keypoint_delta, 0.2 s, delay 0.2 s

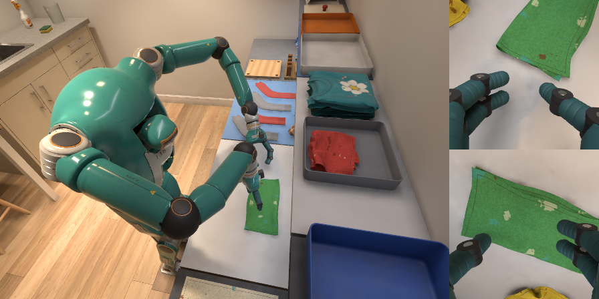R 57 791 521, 15 99 -4, -23 7 97, 68, tips 0 -44 145, 12 42 146, -12 42 146. L 103 824 723, 19 73 -66, -96 0 -27, 31, tips 0 25 146, 12 -23 146, -12 -23 147. Base. Camera 877, -5 71 70, 100 7 0

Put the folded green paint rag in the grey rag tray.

R525504505467508504502495518t500500500i500500500m500501500 L500500500504501501495501499t500500500i500500500m500499500
